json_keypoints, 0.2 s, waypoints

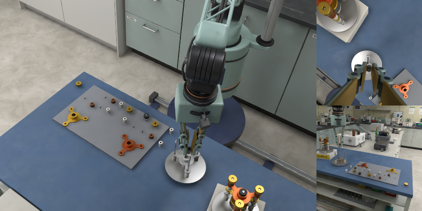R 871 65 1036, -1 -2 -100, 36 -93 1, 14. Base. Camera 1555 172 1939, -66 -21 -73, -34 94 4
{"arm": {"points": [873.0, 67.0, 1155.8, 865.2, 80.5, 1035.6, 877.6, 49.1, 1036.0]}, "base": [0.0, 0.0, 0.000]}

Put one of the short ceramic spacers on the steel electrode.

{"arm": {"points": [876.3, 72.6, 1151.9, 872.6, 81.7, 1031.8, 879.9, 63.0, 1031.9]}}
